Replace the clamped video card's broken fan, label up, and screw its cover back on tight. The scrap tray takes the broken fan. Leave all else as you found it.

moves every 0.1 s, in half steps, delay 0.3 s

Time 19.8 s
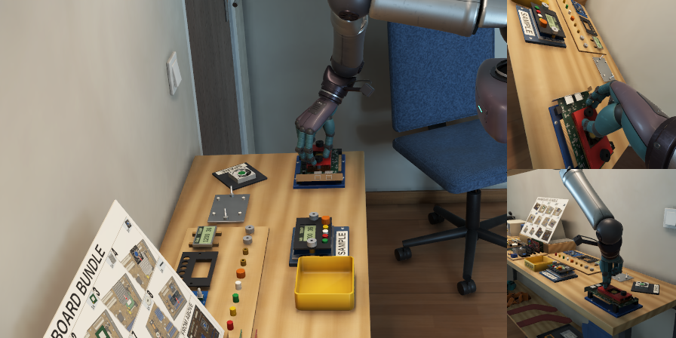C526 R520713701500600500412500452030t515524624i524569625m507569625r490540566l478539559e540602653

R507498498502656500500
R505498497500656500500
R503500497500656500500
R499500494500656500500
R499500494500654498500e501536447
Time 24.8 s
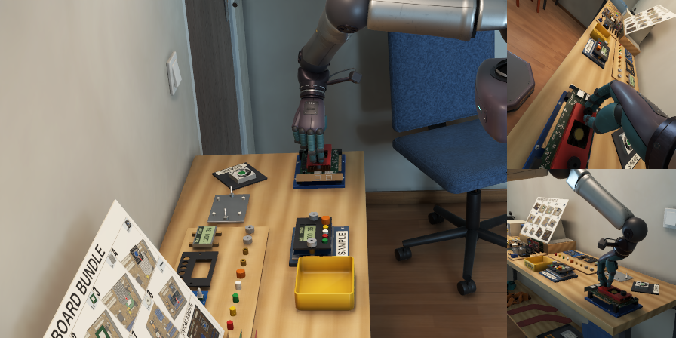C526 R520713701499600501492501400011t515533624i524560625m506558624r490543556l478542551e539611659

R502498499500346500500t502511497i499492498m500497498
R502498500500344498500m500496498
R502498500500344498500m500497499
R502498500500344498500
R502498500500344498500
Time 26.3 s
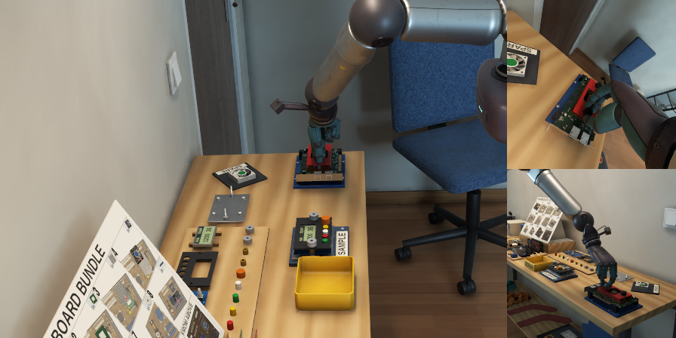C526 R521713701501600500497500600012t515532624i524561626m506558624r490543556l478542551e546603611

R498498500500602502500r500498506l501498505
R496498499500626500500i500504500m500504501r500499504l500498504
R498498500500642500500t500499500m500502501r500498505l501498506
R500498502500652498500i500499499r500499504
R503498503500656498500i500499500r500498503l501500504
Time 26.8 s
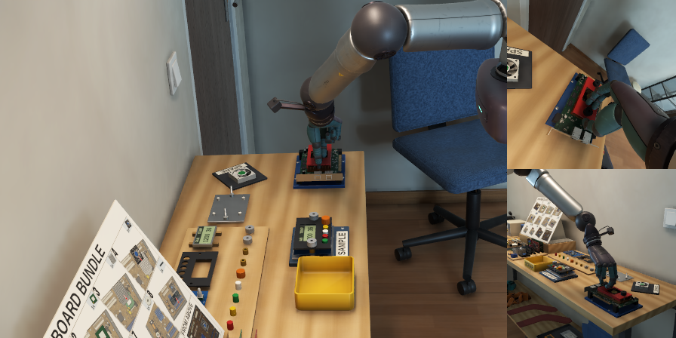C526 R520713700500600499523501597028t515525624i524570626m506567625r490542560l478540554e546608608

R503498503500658498500r500500502l500500502
R503498505498658500500r500500502
R503496505498656500500
R505496505496656499500
R505496505496656499500
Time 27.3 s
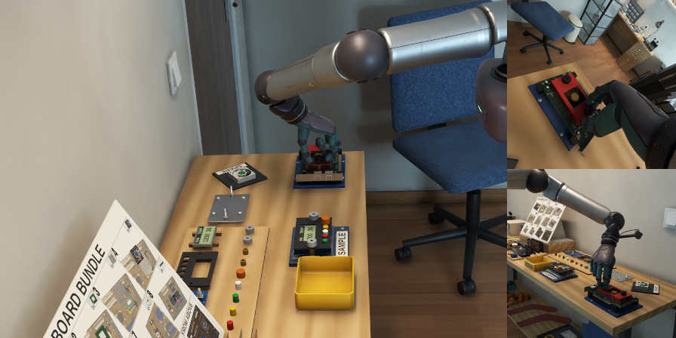C526 R520713700499600501597501525029t515524624i524569626m506568625r490540565l479539559e540624621

R503496505498658501500
R501496504498658501500
R501496502498658501500
R501496502498658501500
R503496503500658502500
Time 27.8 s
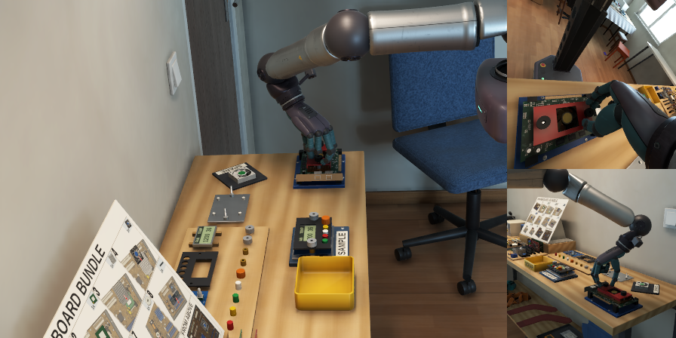C526 R520713701500600501565501424029t515524624i524569626m506568625r490541566l478539560e537622649

R504498501500658502500
R504498499500656502500
R504498499500656502500
R504498499500656502500e507434452
R504498499500656500500
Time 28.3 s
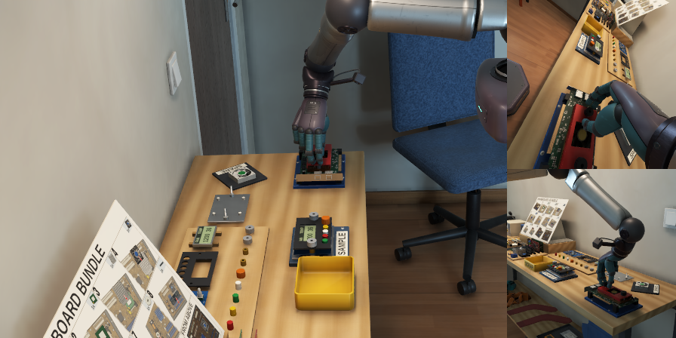C526 R520713701500600500458500409029t515524624i524569626m506568625r490541566l478539560e539611658

R504498499500654500500
R504498499500654500500e514446409
R506498499500654500500
R505498497502656499500e521466388
R505498497502656499500
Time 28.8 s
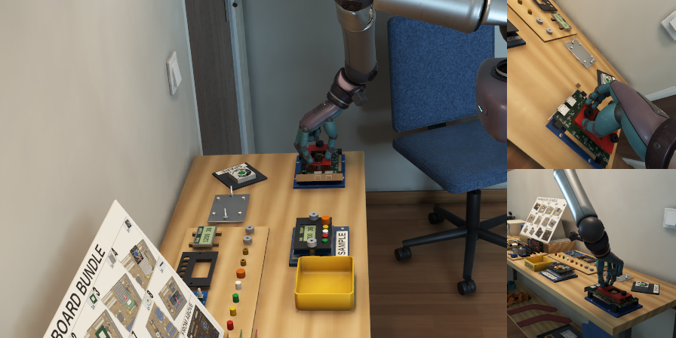C526 R520713701500600500400500499029t515524624i524569626m506568625r490541566l478539560e541597649

R503498495500656498500
R501500494500656500500
R499500494500656500500e504532439
R498500493500654500500
R495498495500654498500
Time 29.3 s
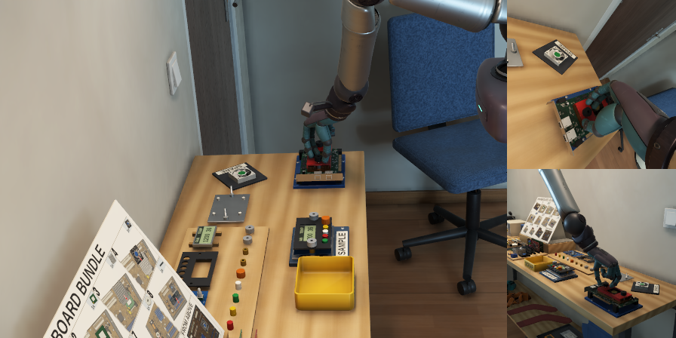C526 R521712701500600500456500590029t515524624i524569626m506568625r490541566l478539560e544590629

R496498499500654498500t500502500i500498500m500499500
R496498499499654498500t501504499i499497499m500498499
R496498501499654498500t500501500i500498500m500499500
R498498501498652500500t500503500i500498500m500498500
R497498503498648500500t500499500i500499500m501500500
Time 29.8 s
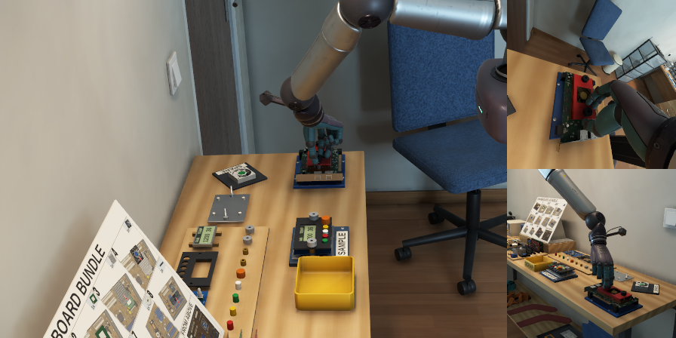C526 R521713701499600500562500578027t515525624i524568626m506568625r490541566l478539560e543598623

R499498506498628500500t500504500i500495500m500495500
R499498506499604498500i500495500m500495500
R499496504498568500500i500495500
R501498504498536500500t500503500i500496500m500495500
R501498502i500498499m500499499
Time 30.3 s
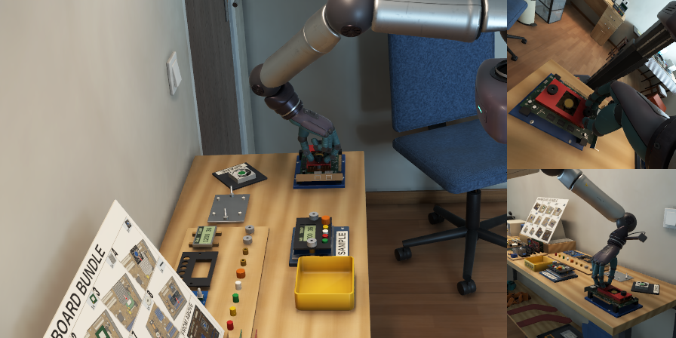C526 R520713700499600501599501485020t515529624i524563625m506564625r490541566l478539560e538608644

Rt501509497i499496498m500497498r500500497l501501498
Rt501509497i499496498m500497498
Rt501510498i499495499m500496499r500500497l501501497
R502498500500492500500t501511497i499493498m500495498r500500497
R502498500500472500500t501512497r500500497l500500498
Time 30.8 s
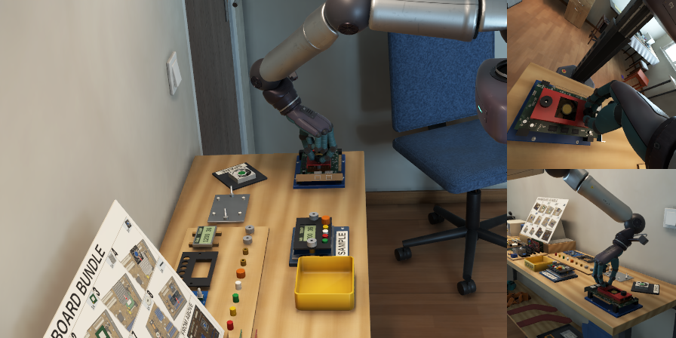C526 R520713701500600500593500464013t515532624i524560625m506560624r490541565l479539558e538610653

R502498500500444500500t501513496i499492498m500495498r500500497l500500498
R502498500502408500500r500500497l500500498
R502498500502380500500l500501498
R502498499502360500500r500501497l500501498
R502498499500350500500t502513496m499494498l500501498
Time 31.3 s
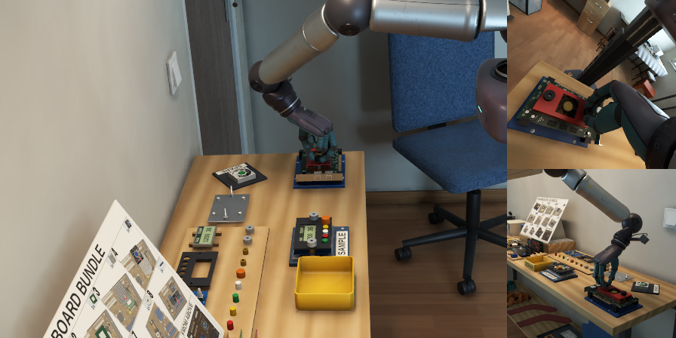C526 R520713701500600500598500482011t515533624i524559625m506559624r490540560l479540555e538609650

R502498499500346500500t503515495i498492497l500501498
R502498499500344498500t503517494i498491496m499493497r500501499
R502498499502344499500t503518494i497490496m500493497
R504498499502344500500r499501499
R504498499500344500500r499501499
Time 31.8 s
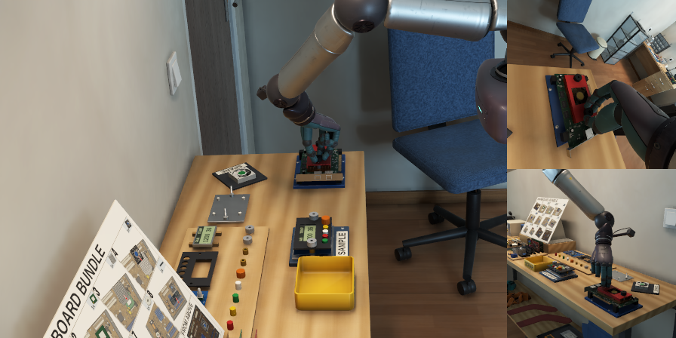C526 R520713701499600500567501574010t515533624i524558625m506558624r490541557l478542552e541601628

R504498499500344500500e500462549
R504498499500344500500
R504498499500344502500e483496595
R504498499498344501500
R504498499498344501500e481528613
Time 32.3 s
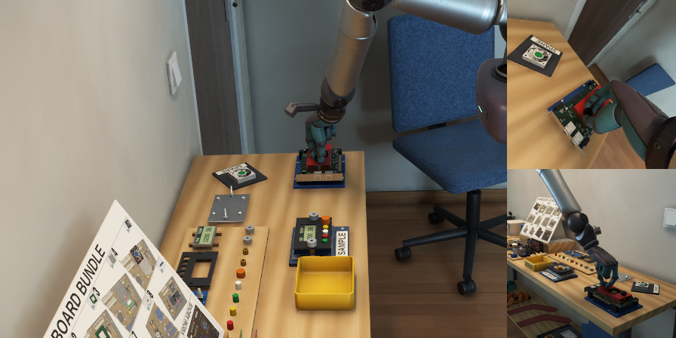C526 R520712701501600501461500592010t516533624i523559625m506558624r490543556l478542551e545591624

R504498499496346501500
R504498501496346501500e485552597
R504498501496346501500
R506498501498344500500t501518494
R504498501498344500500e491568553
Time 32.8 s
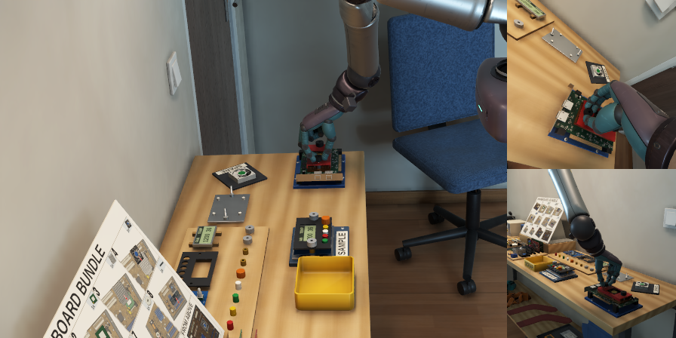C526 R520712701500600501400500505010t515533624i523559625m506558624r490543556l478542551e542593644

R504498501498344500500
R504498501498346500500
R504498501498346500500
R504498501500346498500
R502498500500346498500
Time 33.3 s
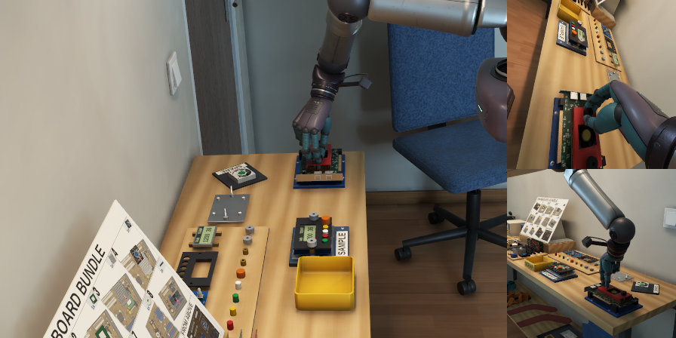C526 R520712701499600501453500412010t515533624i523559625m506558624r490543556l478542551e539605658

R502498500500346498500t501517494i499491497
R502498500500346498500
R502498500500344500500t501513496i499493498m500495498
R500498500500344500500t501512496i499494498
R500498498500344498500e506516366
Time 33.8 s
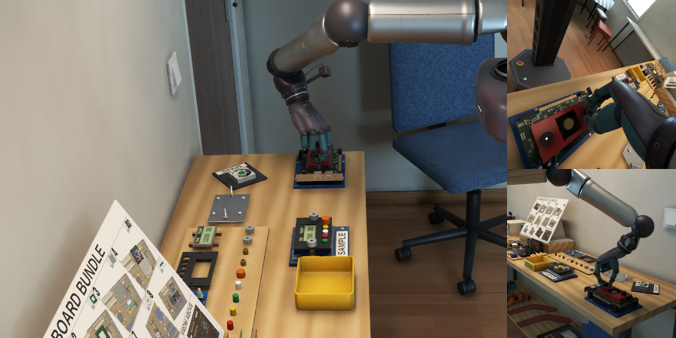C526 R520712701499600500559501419010t514533624i524559625m506558624r490543556l478542551e538617655

R500498498500344498500
R502498499500344498500t502512496
R502498499500344498500t502515495i498492497m500494497
R502498499500344500500t502516495i498491497m500493497
R502498499502346500500t502518494m500492497
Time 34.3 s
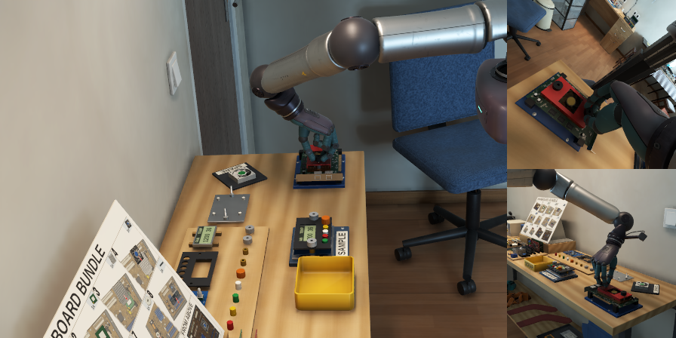C526 R520712701499600500598501519011t514533624i524559625m506558624r490543556l478542551e538621631

R502498499502352500500
R504500499502362500500t501512496i498493497m500494497
R504500499502384500500t500503499i499498499m500498499
R504498499501416502500t500499500i500501500m500501500
R504498499501470502500t500497500i500503500m500503500e499468520
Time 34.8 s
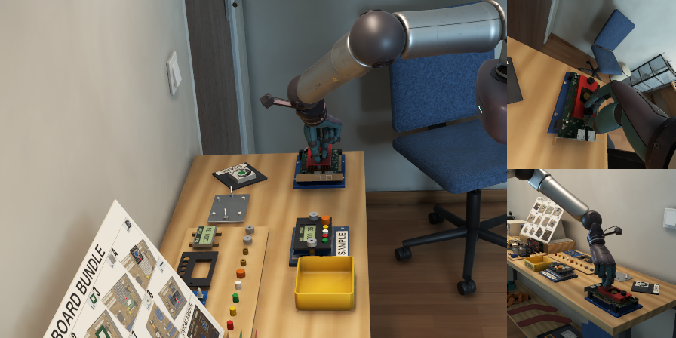C526 R520712701500600499528501596010t514533624i524559625m506558625r490543556l478542551e546612608

R502500499500526502500t499495500i500505500m500505500e506550450
R500500498500576502500t499492500i500509500m500510500r500500503l501498502
R497498497500608502500t500495501i500508500m500508501r500499504l500499503e507640430
R498496500502630500500t501498500i500504500r500498507l501498506
R500496502502644500500t501500500
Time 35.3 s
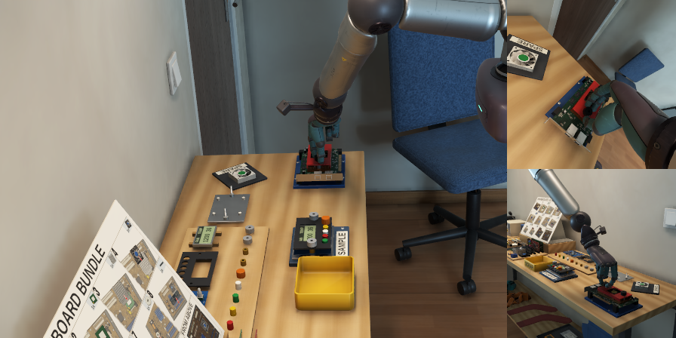C526 R521712701500600500495500600019t515529624i524564625m506562624r490543556l478542551e546598614

R503498505500652498500r500500503l500500503
R503498505500656498500r500500502l500500502
R503498505499658498500i500499500r500500502l500500502
R503498505498658500500
R505496505498658500500
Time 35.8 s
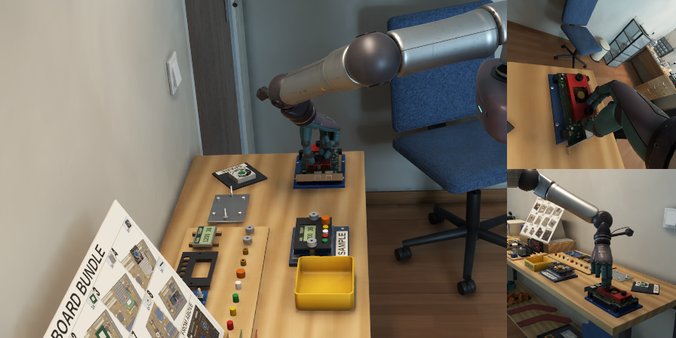C526 R520712700499600500579501561029t515525624i524569625m506569625r490541563l478540558e544622611

R505496505498656501500r500499501
R503496505498656501500
R503496505498656501500
R501496504498658501500
R503498503497658503500
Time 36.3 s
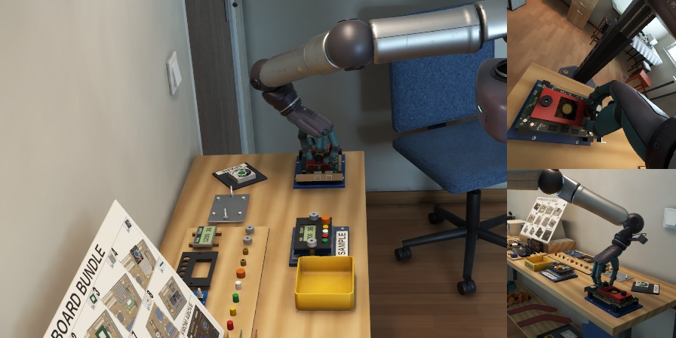C526 R520713701500600502589501455029t515525624i524569625m506569625r490540566l478539559e537624640

R501496502497658503500
R501496502497658503500
R501496502500658502500
R504498501500656500500e507434481
R504498499500656500500
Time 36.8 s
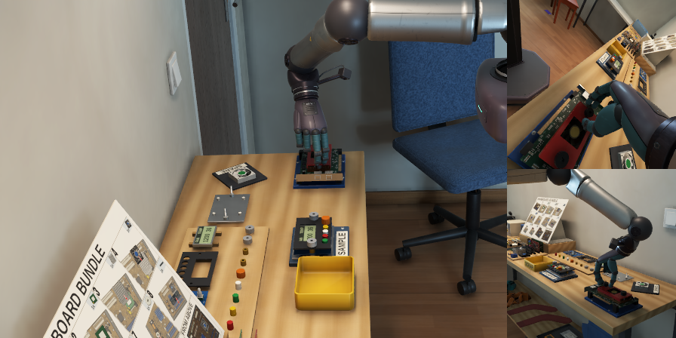C526 R521712701500600501498501400029t515525624i524569625m506569625r490540566l478539559e538616656

R505498497500656500500
R504498499500656500500e510436433
R507498498500656500500
R506498499502654500500e515450403
R507498498502654500500
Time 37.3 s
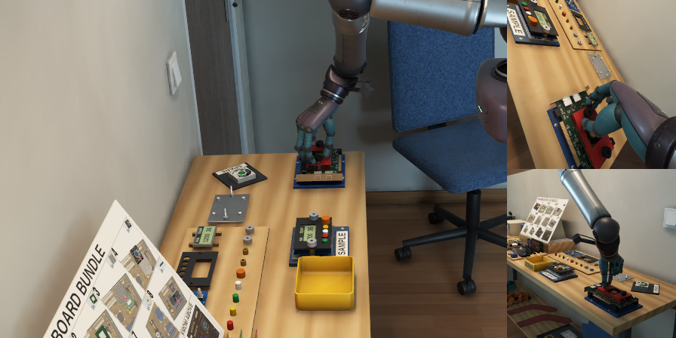C526 R520712701500600500409500460029t515525624i524568625m506569625r490540566l478539559e540602653

R505500497502654500500
R505500497500656500500
R503500497500656500500
R501500494500656500500
R499500494500656498500e503528447
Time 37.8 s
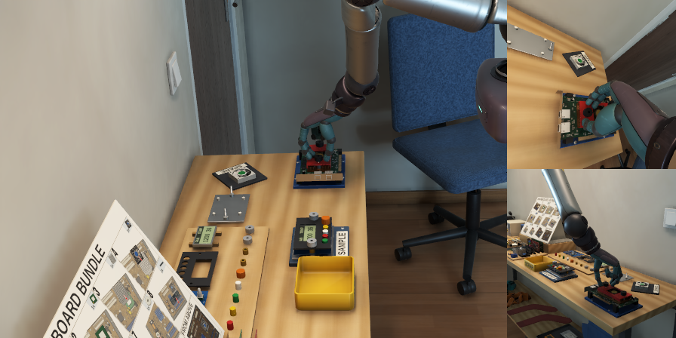C526 R520712701500600500424500565029t515525624i524568625m506569625r490540566l478539559e543591635

R498500493499656498500
R497498495500654498500
R496498499500654498500
R496498499500654498500
R498498501498654500500
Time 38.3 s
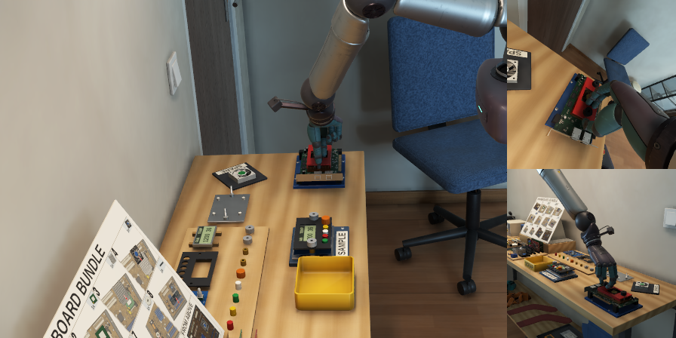C526 R521712701499600500526500596029t515525624i524568625m506569625r490540566l478539559e545593622

R498498501498652500500t500505499i499498499m500497499r500500499
R499496504498646500500t500501500i500499500m500498500r500501500
R499496504498624500500t500506499i499497500m500497499r500500499
R501496504498598500500t501512497i499494499m500494498r500500497l501500497
R499496504498562500500t500501500i500499500m500499500r500500501l501500500
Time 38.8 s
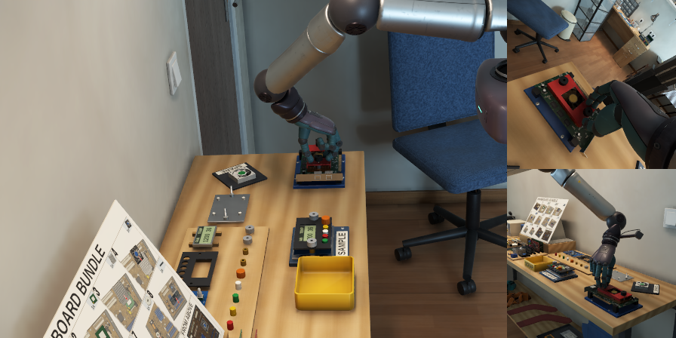C526 R520713700499600501598501519025t515527624i524567625m506568625r490540566l478539559e539605636

R501498504t500495501i501502500m500502501r500500501
Rt500494502l500500502
hold
Rt500499500
hold
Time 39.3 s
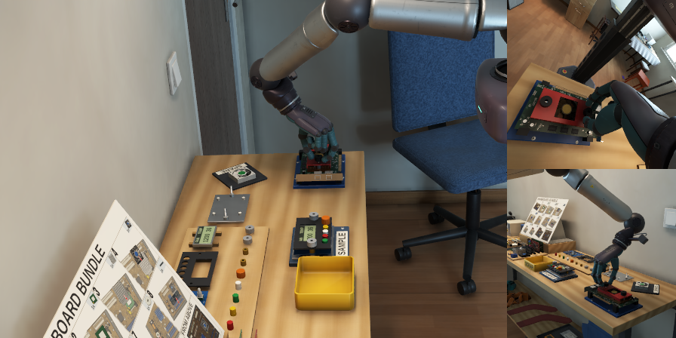C526 R520712701500600500593500464023t515528624i524566625m506566625r490540566l479539559e538609652

Rt500507499i500491500m500496500
Rt500505500
Rt500504500i500496500m500495500
Rm500495500
Rt501500500i499500500m500501500
Rt501507498i499496499m500498499r500500499l500500499
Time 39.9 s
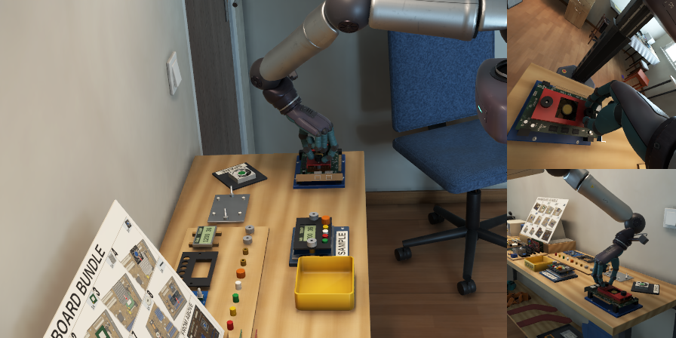C526 R520712701500600500593500463017t515530624i524561625m506564625r490540566l479539560e538609653

Rt501513496i499492498m500496497r500500497l500500497
Rt501511497i499494498m500496498l501500497
R502498499500490500500i499494498r500500497
R502498499500468500500t501512497i498493498m500496499r500500497l501501498
R502498499500436500500l501501498
R502498499500400500500t501513496i499492498r500500497l500500498
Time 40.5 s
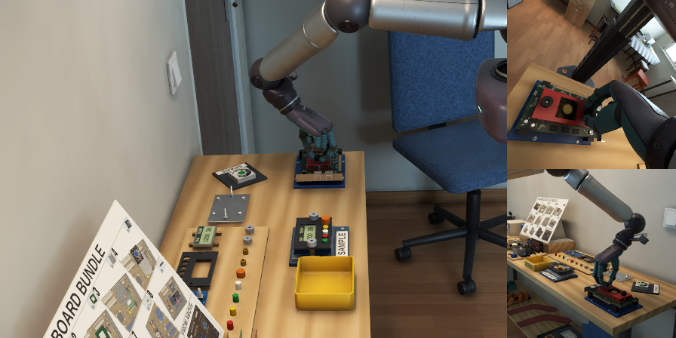C526 R520712701500600500593500464013t515532624i524560625m506560624r490540563l479539557e538609653

R502498499500374500500t501514495i499491497m500495498r500501497l500500498
R502498499500356500500t502516495i499490497l500500498
R502498499500348500500t502518494i498489496m499494497r500501498l500501498
R502498499502344499500r500501498l500501498
R504498499502344499500
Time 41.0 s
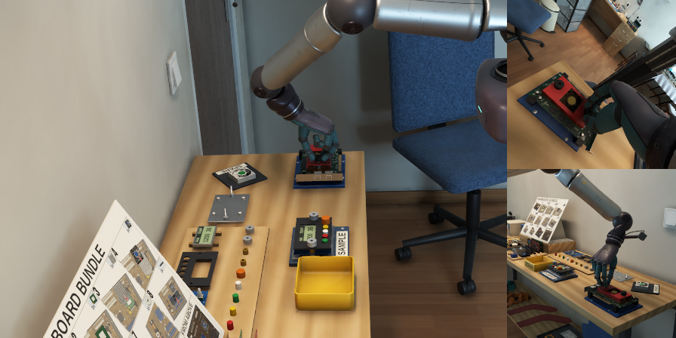C526 R520712701499600500598501522012t515533624i524560625m507560624r490540559l479540554e538606642

R504498499502342499500t500517494r500501499l500501499
R504498499500342500500
R506498499500342500500
R506496501500344500500m500495498r499501499e499470545
R504498499500344502500
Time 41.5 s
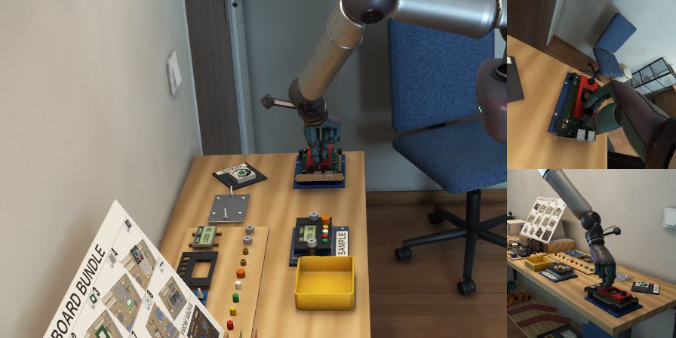C526 R520712701500600500523500597010t516533624i524559625m505559624r490542557l478542551e544596622

R504498499500344502500
R504498499498344501500
R504498501498344501500e479532610
R504498501498344501500
R504498501498344501500e485556597
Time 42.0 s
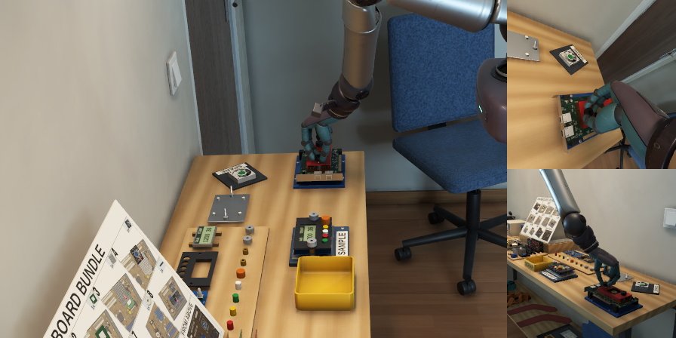C526 R520712701501600501422500563010t516533624i524558625m505558624r490543556l478542551e544590631

R504498501498344501500
R503498503496342501500e489568569
R503498503496342499500t499518494m501496499
R503498503498344500500
R503498503498344500500
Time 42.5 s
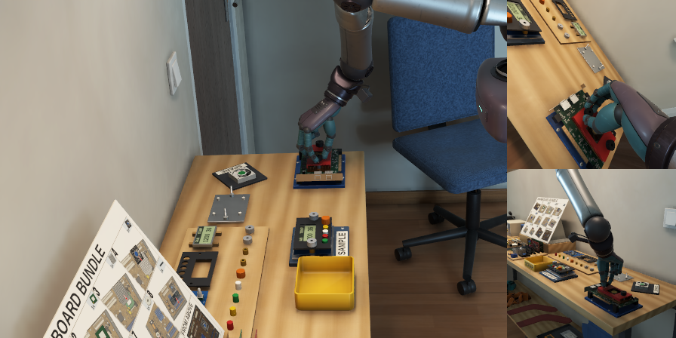C526 R520712701500600501410501457010t516533624i524558625m505558624r490543556l478542551e540598651

R502498500498344500500
R502498500499344498500
R502498500500344498500
R500498500500344498500
R500498500500344500500e493544420
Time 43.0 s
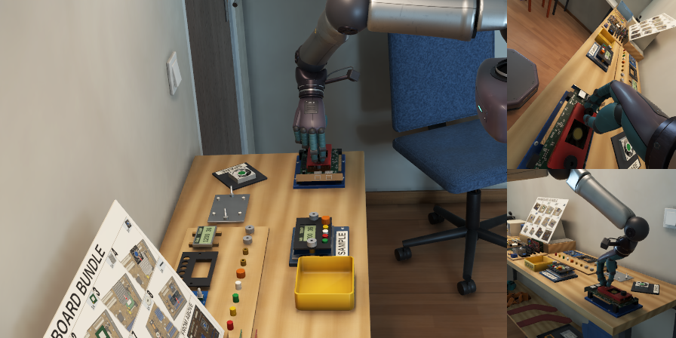C526 R520712701499600500500500400010t515533624i524558625m506559625r490543556l478542551e539612659

R500498498500344500500t500516495i498491497
R500498498500344498500t500517494i498490497
R500498498500344498500
R501498496500344498500
R503498497500344498500i497490496
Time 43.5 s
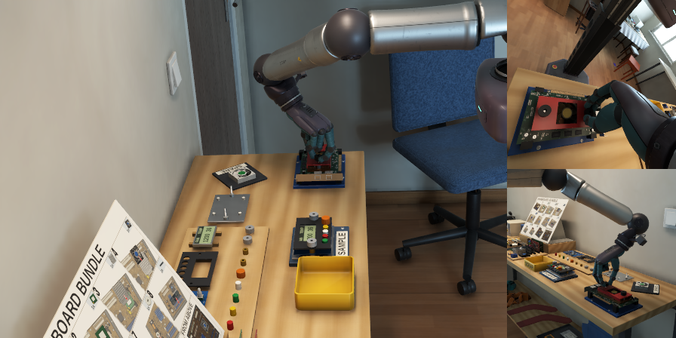C526 R520712701499600500590501457011t515533624i524558625m506559625r490543556l478542551e537621646

R503498497502344500500
R502498499502344500500
R504498499502346500500
R504498499502352500500
R506498499502366500500t502517494m499493497
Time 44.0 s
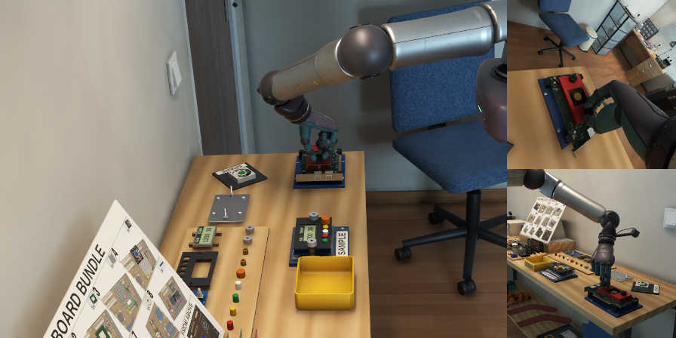C526 R520712701499600499578501563011t514534624i524559625m507560625r490543556l478542551e541621617

R508498500504388501500
R506496499504418501500
R506494499501452502500
R504492499501478502500
hold
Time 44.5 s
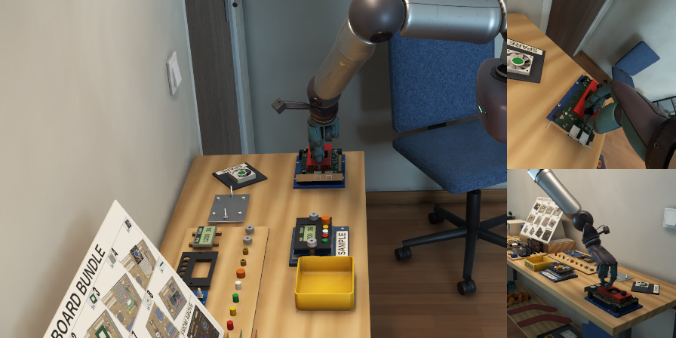C526 R520712701501600499492501600010t515534624i524559625m506560625r490543556l478542551e546601612

hold
Rt501514495m501494497
Rt500510497i498491497m501496498
hold
Ri498492497m500497499
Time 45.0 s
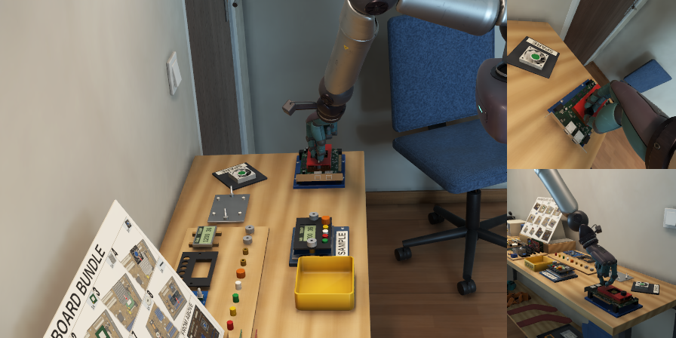C526 R520711700500600500477500597010t515534624i524559625m506560625r490543556l478542551e546591620

hold
hold
R502490500
R502480500t501512496m500496498
R501470502500506500500
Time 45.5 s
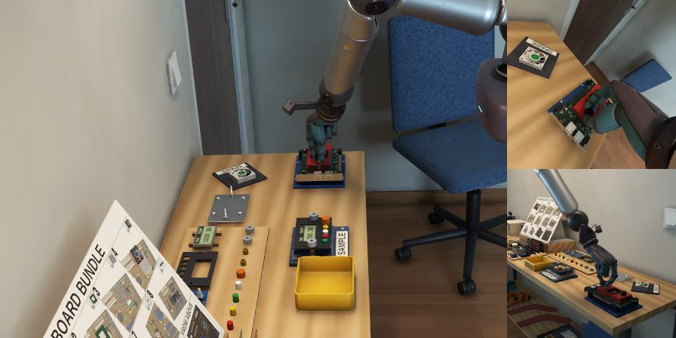C526 R520711700500600500477500597011t514533624i523559625m506560625r490543556l478542551e546591620

R501466502500518500500t502513496i499491497
R498472501498544500500
R492484498500570500500m500495498e506604409
R486492497500600500500
R483496496500624500500t503515496i498491497m500494498
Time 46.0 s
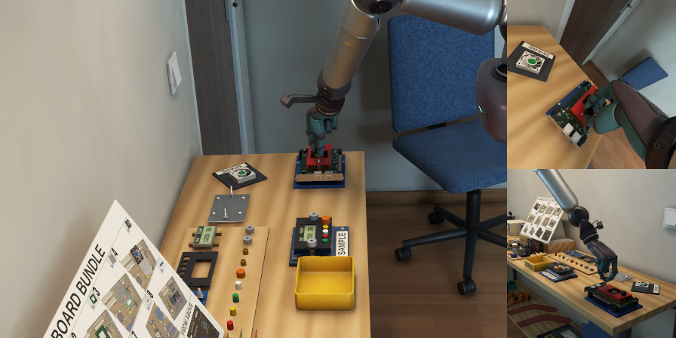C526 R520707700500600500483500599011t514533624i524558625m506560624r490543556l478542551e547590618

R479498495500638500500t503517494i497490496m499493497
R477498494500644498500
R475498494500646498500
R471498493500648498500m500493497
R465498492498648500500
